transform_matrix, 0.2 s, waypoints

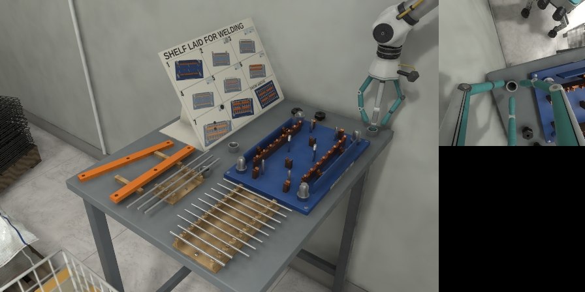R -20 -763 44, 0 0 -100, 100 5 0, 40, tips 0 -27 199, 23 13 200, -23 13 199. Base. Camera 468 234 640, -3 -84 -55, -100 5 -3
matrix: -0.053 0.999 -0.002 -0.020 0.999 0.053 0.003 -0.763 0.003 -0.002 -1.000 0.044; gripper: 0.040; thumb: 0.000 -0.027 0.199; index: 0.023 0.013 0.200; middle: -0.023 0.013 0.199
base: 0.000 0.000 0.000

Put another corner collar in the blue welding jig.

matrix: -0.054 0.999 -0.002 -0.019 0.999 0.054 0.004 -0.764 0.004 -0.001 -1.000 0.039; gripper: 0.041; index: 0.023 0.013 0.199
